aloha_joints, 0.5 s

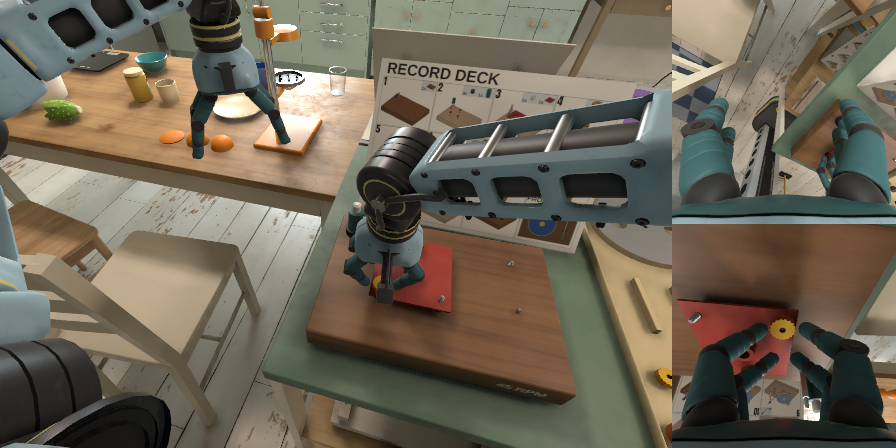R joints 129 -10 -122 89 -56 54 153, 423 111 84, 20 7 -98, -32 95 0, 31, tips 19 -24 131, 19 23 131, -19 15 129, -19 -14 128. L joints 126 65 -108 90 -75 105 -20, 468 380 214, -1 0 -100, 71 -70 -1, 112, tips 19 66 131, 19 -66 131, -19 -66 131, -19 66 131. Torso joints 651. Base. Camera 126 39 492, 62 31 -72, 45 -89 0
[2.195, 1.135, -1.888, 1.573, -1.318, 1.829, -0.353, 1.00, 0.019, 0.066, 0.131, 0.019, -0.066, 0.131, -0.019, -0.066, 0.131, -0.019, 0.066, 0.131, 2.253, -0.177, -2.131, 1.561, -0.985, 0.938, 2.674, 0.28, 0.019, -0.024, 0.131, 0.019, 0.023, 0.131, -0.019, 0.015, 0.129, -0.019, -0.014, 0.128, 0.651, 0.000, 0.000, 0.000]

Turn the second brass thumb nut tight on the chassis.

[2.195, 1.134, -1.888, 1.572, -1.317, 1.829, -0.352, 1.00, 0.019, 0.066, 0.131, 0.019, -0.066, 0.131, -0.019, -0.066, 0.131, -0.019, 0.066, 0.131, 2.189, -0.105, -2.076, 1.580, -1.040, 0.940, 2.332, 0.29, 0.019, -0.025, 0.131, 0.019, 0.024, 0.131, -0.019, 0.023, 0.131, -0.019, -0.023, 0.131, 0.651, 0.000, 0.000, 0.000]
